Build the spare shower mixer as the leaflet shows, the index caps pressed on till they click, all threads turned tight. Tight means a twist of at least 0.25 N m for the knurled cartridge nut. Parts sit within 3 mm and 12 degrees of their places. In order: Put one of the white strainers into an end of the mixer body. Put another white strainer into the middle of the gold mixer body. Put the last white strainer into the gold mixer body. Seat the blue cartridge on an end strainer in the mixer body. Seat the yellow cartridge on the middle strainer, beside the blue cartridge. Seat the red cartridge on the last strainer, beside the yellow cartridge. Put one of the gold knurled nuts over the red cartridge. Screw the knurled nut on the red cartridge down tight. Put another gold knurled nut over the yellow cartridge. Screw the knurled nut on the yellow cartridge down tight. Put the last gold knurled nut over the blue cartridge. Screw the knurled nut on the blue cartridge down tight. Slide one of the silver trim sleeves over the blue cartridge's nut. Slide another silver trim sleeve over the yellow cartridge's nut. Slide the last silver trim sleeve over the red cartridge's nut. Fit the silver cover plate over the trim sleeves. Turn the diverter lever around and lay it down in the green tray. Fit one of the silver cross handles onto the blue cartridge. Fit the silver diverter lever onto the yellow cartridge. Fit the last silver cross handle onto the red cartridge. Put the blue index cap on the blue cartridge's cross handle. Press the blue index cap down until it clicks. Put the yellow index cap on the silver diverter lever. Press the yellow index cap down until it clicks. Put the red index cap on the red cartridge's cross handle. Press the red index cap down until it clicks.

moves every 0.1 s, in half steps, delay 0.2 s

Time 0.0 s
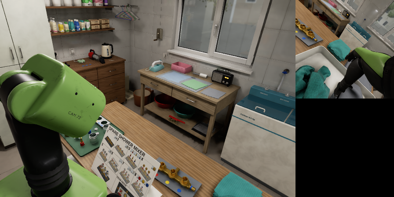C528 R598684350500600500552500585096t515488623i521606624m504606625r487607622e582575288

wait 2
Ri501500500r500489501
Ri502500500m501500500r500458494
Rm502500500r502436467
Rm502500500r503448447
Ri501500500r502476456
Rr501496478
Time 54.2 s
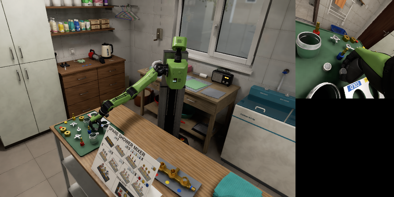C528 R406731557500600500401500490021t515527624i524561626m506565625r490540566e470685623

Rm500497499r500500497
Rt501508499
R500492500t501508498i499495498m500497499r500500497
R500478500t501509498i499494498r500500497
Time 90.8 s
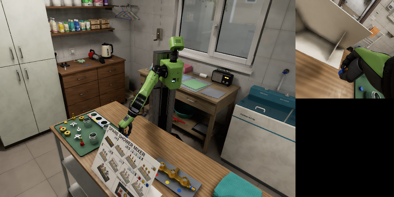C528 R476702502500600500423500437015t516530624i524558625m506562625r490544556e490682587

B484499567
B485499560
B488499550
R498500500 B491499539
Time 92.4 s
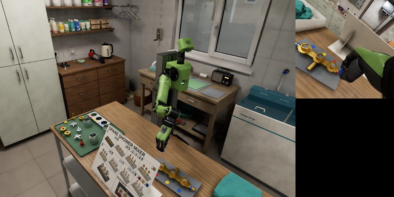C528 R530701473500600500437500422015t516530624i524558625m506562625r490544556e528682561

B551499476
Rt500518494i499493497 B542499480
Rm500489495 B532499484
R500498504t501519494 B519500491
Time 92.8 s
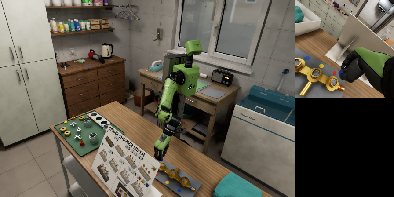C528 R527702456500600500431500427015t515530624i523558625m506562626r490544556e532682544

hold
hold
hold
hold
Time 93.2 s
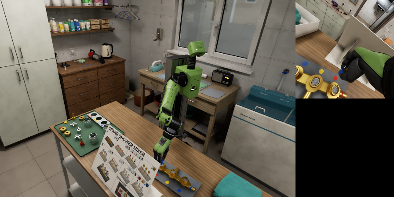C528 R527702451500600500430500429015t515530624i524558625m506562625r490544556e534682537

hold
hold
hold
hold
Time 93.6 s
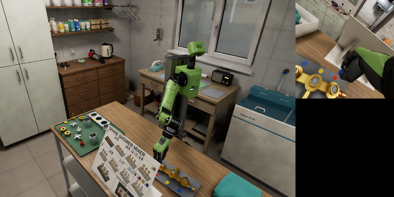C528 R526702452500600500430500429015t515530624i524558625m506562625r490544556e534682538

hold
hold
R516500494500492500500
R532498488500484500500
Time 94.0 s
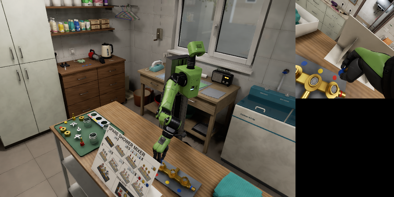C528 R526702452500600500429500429015t515530624i524558625m506562625r490544556e534682538

R546498479500480500500
R554500475500476500500
R562500473500472500500
R568498469500470500500
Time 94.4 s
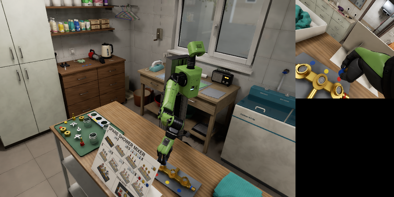C528 R533702449500600500438500421015t515530624i524558625m506562625r490544556e537682536

R570498469498470500500
R570500469498470500500t502520493i498493498
R566500471500472500500
R558498473500476500500
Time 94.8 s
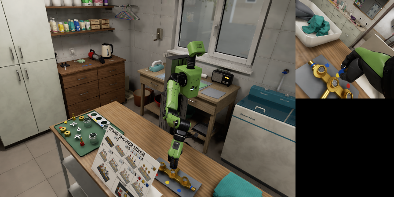C528 R547702442500600500457500410015t515530624i524558625m506562625r490544556e546680534

R550498477498480500500
R538498481498486500500
R522498490500492500500
hold
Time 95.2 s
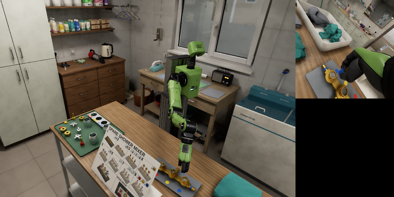C528 R559702437500600500473500404015t515531624i523558625m506563626r490544556e554675531

hold
hold
R504518500
R506536498
R504546498500502498500
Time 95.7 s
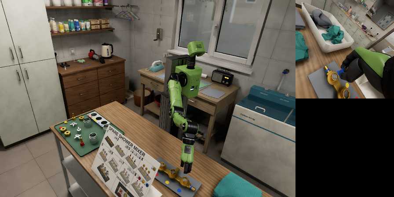C528 R561702436500600500476500403015t515531624i523558625m506563626r490544556e556673530

R500544500t501519494m500488494
R500534502
R500520500
R500508500
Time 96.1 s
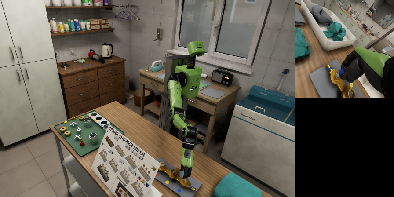C528 R561710436501600500475500403015t515531624i523558625m506563626r490544556e556677532

hold
hold
hold
R500500502500500500500
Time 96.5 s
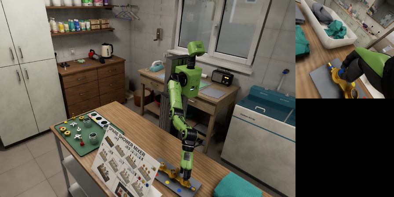C528 R561713436501600500475500403015t515530624i523558625m507562625r490544556e556678532

hold
R500502502
R500506500
R500508500
R502508500
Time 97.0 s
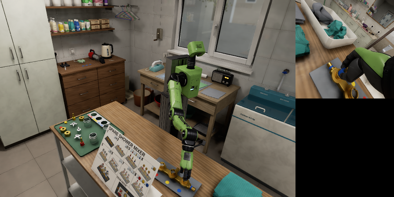C528 R561714436500600500474500403015t515530624i523558625m507562625r490544556e556678532

R502508502
R500510502
R500512502
R502508500
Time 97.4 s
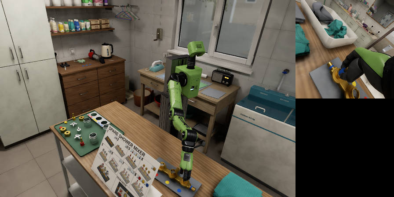C528 R561715436501600500475500403015t515530624i523558625m507563625r490544556e556678532

R502504500
R500502502
hold
hold
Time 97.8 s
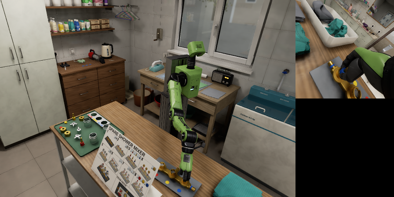C528 R561717436501600500475500403015t515530624i523558625m507563625r490544556e556679532

Rt502515495i499495498m499491496
R500500500t500505499i500498500m500497499
Rt500499500i500501500m500501500
Rt500498500i500502500m500502500
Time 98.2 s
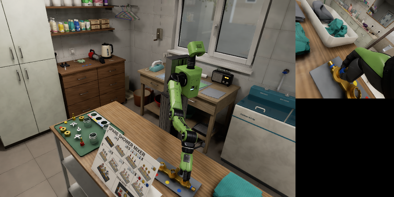C528 R561717436500600500475500403016t515530624i524558625m507563625r490544556e556679533

Rt500497500i499503500m500503500
R500496500t500496500i500504500m500504500
R500482500t500492500i500513500m500508500r500498504
R500466500t500498500i500508500m500503500r500499505
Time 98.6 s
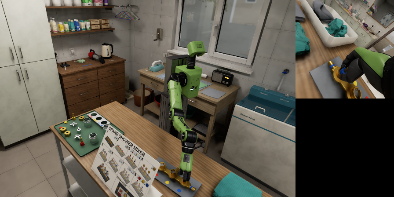C528 R561717436500600500475500403021t515527624i523561625m507566625r490544556e556679532

R500448500t500496500i500509500m500505500r500499505
R504434502500498500500t500498500r500499505
R516420506500494500500r500499505
R534418512500488502500r500498504
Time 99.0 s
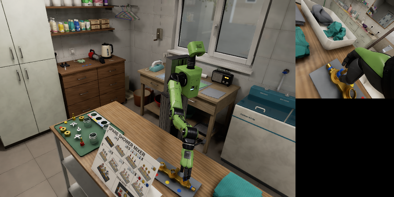C528 R561709436501600500475500403034t515523624i523572625m507572625r490542561e556677532

R566444521500484500500r500499503
R592478529500480500500m499500500
R604498532500478500500
R602502531502476500500
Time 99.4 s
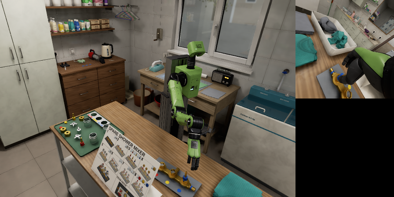C528 R572695440500600500484500401038t515521624i524573625m507574625r490540566e559673530

R602500531502474500500
R606498530500472500500
R606500532500472500500
R604500532500472500500
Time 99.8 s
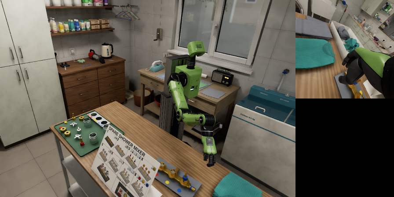C528 R594695447500600500503500400038t515521624i524573625m506574625r490540566e569678533

R594500529500474500500
R584500525500478500500
R570500521500482500500
R554498515500486500500
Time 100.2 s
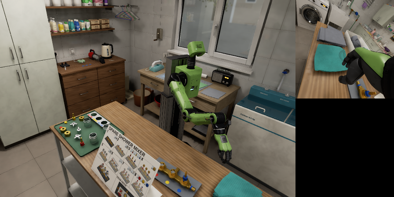C528 R614695454500600500523500403038t515521624i524573625m506574625r490540566e580680536

R530498508
R512498504500498500500
hold
R502500500
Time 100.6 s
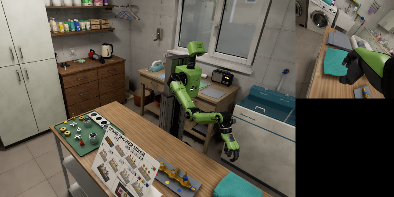C528 R624695456500600500531500405038t515521624i524573625m506574625r490540566e586679538

hold
R500500500 B498500501
B494500503
B490500506
B486500510
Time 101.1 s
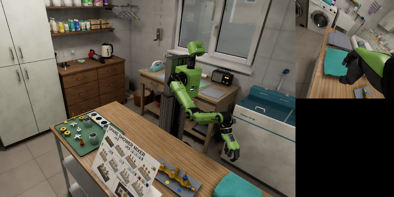C528 R624695456500600500531500405038t515521624i524573625m506574625r490540566e586679538

B482500513
B478500515
B474499517
B470499519
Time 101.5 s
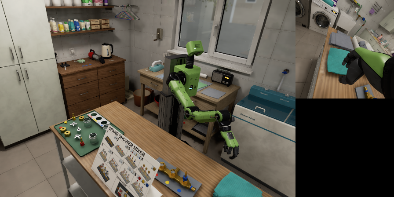C528 R625695462500600500533500406038t515521624i524573625m506574625r490540566e585679543

B466499520
R500498502500500500500 B462499521
B458499524
B455499525
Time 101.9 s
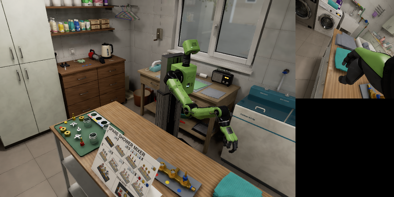C528 R628695476500600500538500408038t515521624i524573625m506574625r490540566e585679554

B452499528
R502500500 B449498530
B446498531
B443498531
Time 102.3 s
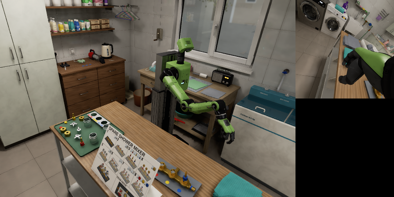C528 R631695496500600500545500411038t515521624i524573625m506574625r490540566e582679571

B440498533
B438498535
B436498536
B434497538
